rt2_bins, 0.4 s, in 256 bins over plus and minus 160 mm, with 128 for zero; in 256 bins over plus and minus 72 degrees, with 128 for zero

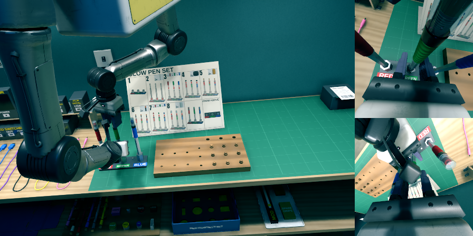R 200 -82 206, 0 0 -100, 100 -10 0, 30. L 200 -82 89, 32 -81 -50, -93 -37 0, 30. Base. Camera -375 597 770, 35 -75 -56, -93 -36 -9

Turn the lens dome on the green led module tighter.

0 128 128 128 128 128 128 255 128 128 128 128 128 128 255 128 128 128
